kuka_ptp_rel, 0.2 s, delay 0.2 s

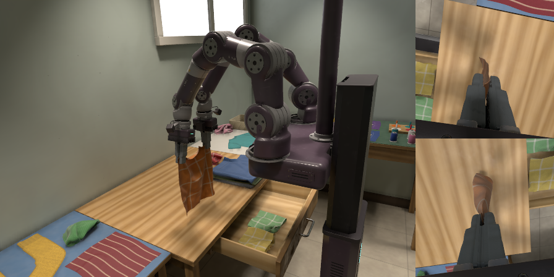R joints -27 33 10 104 0 33 -64, 417 -8 1073, 0 1 -100, -100 -2 0, 3. L joints -11 2 60 78 -17 43 -66, 420 168 1073, 0 20 -98, 100 1 0, 8. Torso joints 852. Base. Camera -225 917 1485, 53 -78 -32, -84 -54 -7

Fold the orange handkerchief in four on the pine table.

R: GRIP(0.0)
L: GRIP(4.6)
